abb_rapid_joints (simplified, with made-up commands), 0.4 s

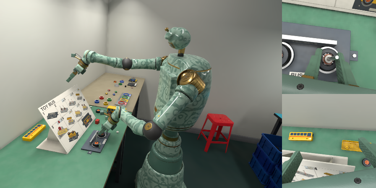R joints 83 13 -58 49 67 -80 -130, 750 -169 327, 64 3 -77, 4 -100 0, 110. L joints 45 25 -72 93 41 -72 -111, 507 63 45, 53 -20 -83, -36 -93 0, 27. Torso joints 395. Base. Camera 448 1027 720, -16 -91 -37, -98 13 12
T_ROB_R: MoveAbsJ [83.5,13.3,-58.0,48.6,66.8,-80.1,-129.5], v10, fine, tool0;
T_ROB_R: g_MoveTo 110.0;
T_ROB_L: MoveAbsJ [45.0,25.0,-72.1,93.1,40.9,-72.3,-111.1], v10, fine, tool0;
T_ROB_L: g_MoveTo 27.4;
Set_torso [395.4];
Set_base [0.0,0.0,0.0];

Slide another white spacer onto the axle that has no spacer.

T_ROB_L: MoveAbsJ [45.5,25.3,-71.8,94.7,42.1,-74.3,-110.5], v30, fine, tool0;
T_ROB_L: g_MoveTo 27.3;
Set_base [-0.1,0.0,0.0];
